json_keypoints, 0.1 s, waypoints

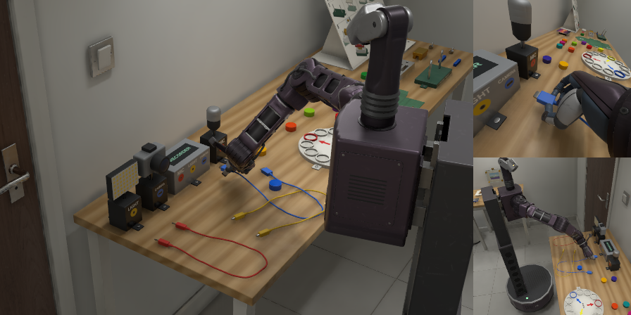R 479 -465 39, 47 -13 -87, -25 -97 0, 4, tips 16 25 91, 15 54 92, 5 29 63, -8 35 48, -17 32 45. Base. Camera -42 1155 1128, 25 -82 -52, -95 -30 2
{"arm": {"points": [422.4, -449.6, 144.1, 481.7, -453.5, 39.2, 475.7, -476.3, 39.3], "thumb": [15.5, 25.2, 91.0], "index": [15.0, 53.7, 92.3], "middle": [5.1, 29.1, 63.4], "ring": [-7.9, 34.7, 47.7], "little": [-16.7, 32.1, 45.1]}, "base": [0.0, 0.0, 0.000]}

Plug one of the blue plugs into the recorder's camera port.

{"arm": {"points": [428.4, -452.3, 144.1, 487.5, -457.9, 39.4, 482.4, -477.3, 39.4], "thumb": [18.4, 52.1, 71.6], "index": [21.7, 24.6, 67.3], "middle": [5.1, 29.4, 62.9], "ring": [-8.1, 34.8, 47.3], "little": [-16.1, 32.1, 45.5]}, "base": [0.5, 0.6, 0.000]}
